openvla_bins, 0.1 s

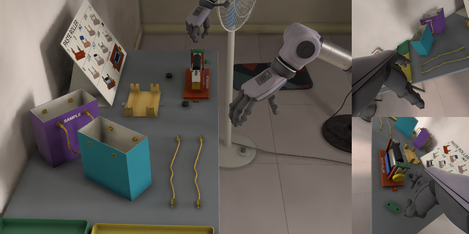R 99 -319 2092, 3 82 57, -69 43 -58, 17, tips 15 24 108, 23 69 109, 5 43 74, -11 40 66, -27 38 60. L 207 -9 1321, 3 82 57, 98 -14 14, 96, tips 15 12 123, 26 -105 124, 5 -106 125, -16 -106 122, -40 -102 103. Base. Camera 1041, -3 -82 -57

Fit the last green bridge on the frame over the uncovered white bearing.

129 132 138 129 136 133 46 128 128 128 128 128 128 128 128 128 128 128 128 128 128 128 128 128 128 128 128 128 255 128 128 128 128 128 128 128 128 128 128 128 128 128 128 128 128 128 128
